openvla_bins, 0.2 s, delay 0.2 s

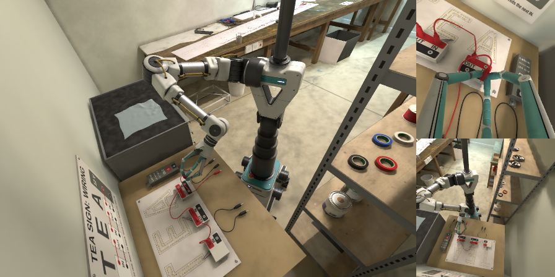R -104 182 899, -53 80 29, -49 -57 67, 7, tips 0 -14 198, 5 6 196, -4 6 197. Base. Camera 835, -11 -69 -72

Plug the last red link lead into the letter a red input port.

120 135 128 123 121 138 0 128 128 128 128 128 128 128 128 128 128 128 128
